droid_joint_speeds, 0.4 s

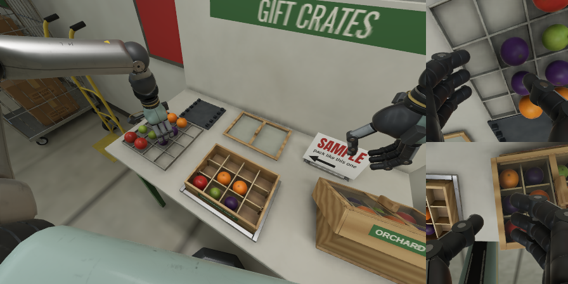R joints 150 51 -133 119 -81 34 -108, 438 -311 276, -1 0 -100, -26 -97 0, 30, tips 0 -24 144, 23 23 146, 0 23 146, -23 23 146. L joints 116 48 -124 100 -72 13 5, 547 319 114, 3 0 -100, 70 71 2, 59, tips 0 39 145, 23 -38 147, 0 -38 146, -23 -37 146. Torso joints 737. Base. Camera 130 15 609, 63 13 -77, 20 -98 0

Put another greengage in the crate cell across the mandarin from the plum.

[0.00, 0.00, 0.00, 0.00, 0.00, 0.00, 0.00, 0.76, 0.000, 0.000, 0.000, 0.000, 0.000, 0.000, 0.000, 0.000, 0.000, 0.000, 0.000, 0.000, 0.02, 0.06, -0.20, -0.59, 0.04, 0.12, -0.36, 0.53, 0.000, 0.000, 0.000, 0.000, 0.000, 0.000, 0.000, 0.000, 0.000, 0.000, 0.000, 0.000, -0.002, 0.000, 0.000, 0.000]
